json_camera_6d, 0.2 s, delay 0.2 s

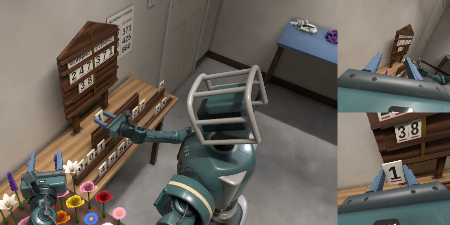R -315 22 1360, -87 -38 31, 48 -55 68, 49. L -363 130 871, -24 -67 71, 96 -6 26, 62. Base. Camera 1212, 13 -72 -68
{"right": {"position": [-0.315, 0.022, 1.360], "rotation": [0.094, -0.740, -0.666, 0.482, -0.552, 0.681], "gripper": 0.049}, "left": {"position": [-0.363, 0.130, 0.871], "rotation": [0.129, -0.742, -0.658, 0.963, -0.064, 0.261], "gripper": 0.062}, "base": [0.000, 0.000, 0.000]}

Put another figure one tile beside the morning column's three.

{"right": {"position": [-0.383, -0.027, 1.319], "rotation": [0.025, -0.771, -0.636, 0.483, -0.548, 0.683], "gripper": 0.043}, "left": {"position": [-0.363, 0.131, 0.871], "rotation": [0.129, -0.742, -0.658, 0.963, -0.063, 0.260], "gripper": 0.062}, "base": [0.000, 0.000, 0.000]}
